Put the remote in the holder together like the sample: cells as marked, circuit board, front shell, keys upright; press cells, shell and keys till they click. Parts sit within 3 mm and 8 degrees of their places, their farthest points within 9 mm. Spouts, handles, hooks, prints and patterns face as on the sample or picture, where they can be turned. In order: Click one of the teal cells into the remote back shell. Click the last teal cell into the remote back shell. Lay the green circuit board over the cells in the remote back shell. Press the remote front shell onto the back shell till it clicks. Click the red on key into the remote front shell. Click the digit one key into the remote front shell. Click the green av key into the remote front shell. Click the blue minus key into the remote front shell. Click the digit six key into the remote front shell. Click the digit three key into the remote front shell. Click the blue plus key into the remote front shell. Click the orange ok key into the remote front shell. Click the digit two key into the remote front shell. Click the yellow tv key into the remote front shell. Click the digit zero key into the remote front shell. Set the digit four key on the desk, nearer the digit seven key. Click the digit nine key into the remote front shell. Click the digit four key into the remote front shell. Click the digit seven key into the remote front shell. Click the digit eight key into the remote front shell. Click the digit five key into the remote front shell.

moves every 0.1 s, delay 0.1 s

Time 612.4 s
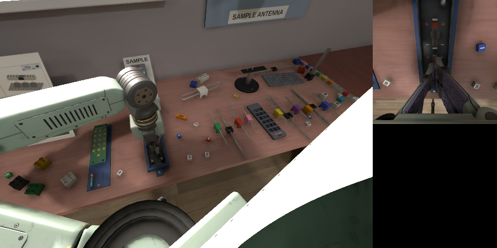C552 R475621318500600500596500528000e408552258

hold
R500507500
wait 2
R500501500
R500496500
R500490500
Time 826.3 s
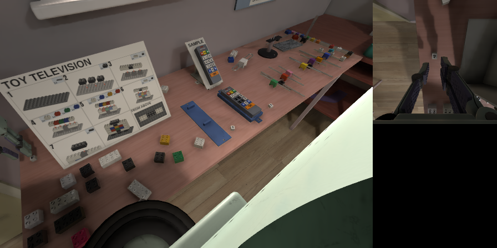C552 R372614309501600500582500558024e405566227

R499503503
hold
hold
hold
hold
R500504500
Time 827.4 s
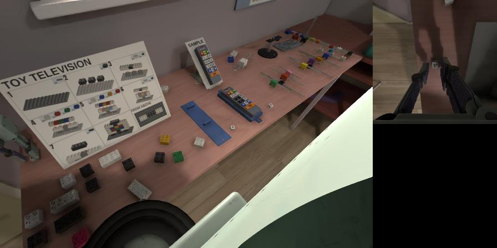C552 R372622310500600500582500558024e405569226

hold
R500502500500499500500
hold
R500500500500500500484
hold
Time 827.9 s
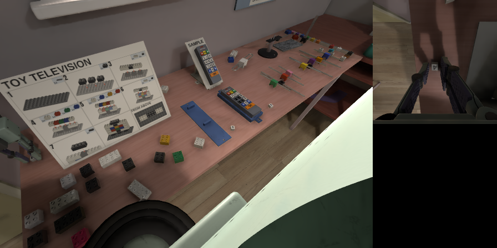C552 R372623310500600500581500558024e404570226

hold
hold
hold
hold
R500500500500500500494
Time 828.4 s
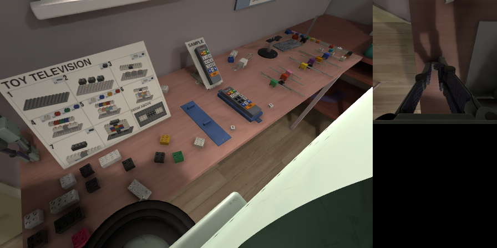C552 R372623310500600500581500558013e404570226

hold
hold
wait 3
R500493500
R500485500
R502471497500502500500
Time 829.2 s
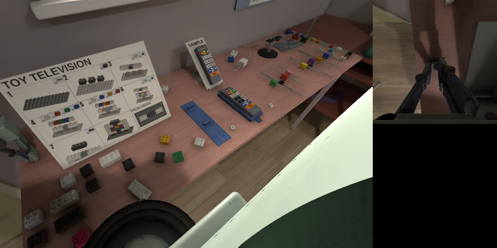C552 R372619310500600500582500558013e405568226

R508464492500505500500
R524472477500513500500e508491475
R540488463500522500500e513499456
R551498460500529499500e519491451
R558500464499532499500e520490457
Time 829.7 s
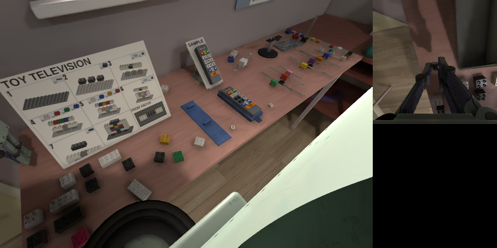C552 R390609295499600501597501526013e411563211

R563501477499533499500
R566501491499534498500
R567501507499534498500
R564501519499532499500
R562501529500530499500
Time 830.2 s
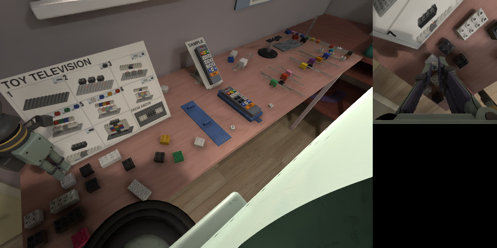C552 R424609297499600500594501467013e413562206

R560501534500529499500
R559501536500528499500
R561501537500529499500
R558500536500527499500
R559500536500528499500
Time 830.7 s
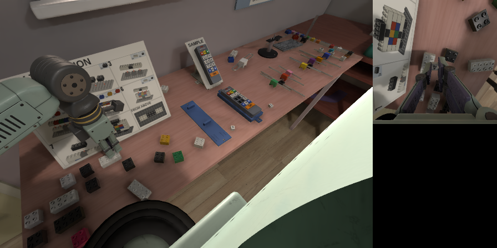C552 R454609315499600499566500425013e405558237

R558500535501527499500
R559500536501528499500
R558500536501527499500
R559500536500528499500
R558500535500527499500
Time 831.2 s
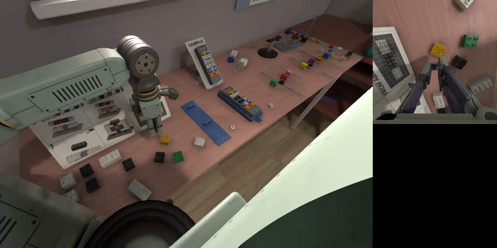C552 R485609334499600499521499402013e412555276

R559500536501528499500
R557501536501527499500
R557500536501527499500
R557500536501527499500
R558500536501528500500
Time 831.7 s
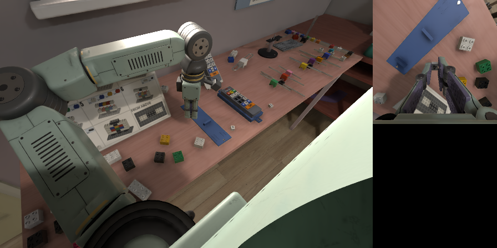C552 R516609353500600499471499404013e434556309

R558501536501528500500
R558501536501527499500
R558500537501527499500
R556500536501527499500
R550501532502525499500
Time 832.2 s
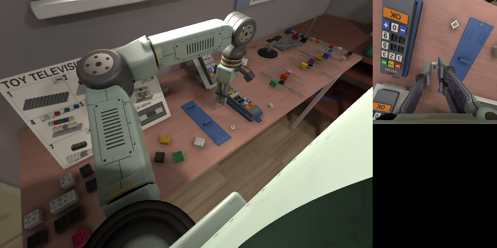C552 R543609370500600499432499426013e465559328

R541503526502520500500
R524507517501512500500
R510512508501505500500
R501509504501501499500
hold
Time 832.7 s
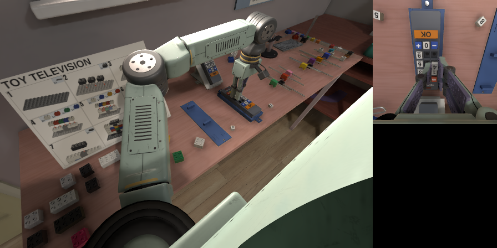C552 R555613378500600500419500442013e478562332

hold
hold
R500502500500499500500
R500504500500498500500
R500505500
R500505500
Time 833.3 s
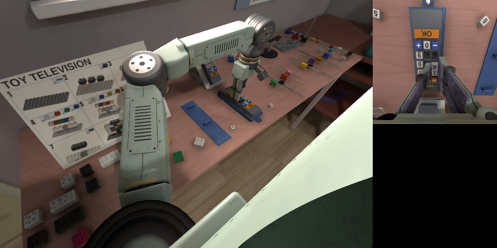C552 R555614378500600500420500440013e478563332

R500505500
R500506500
R500508500
R500506500
R500508500
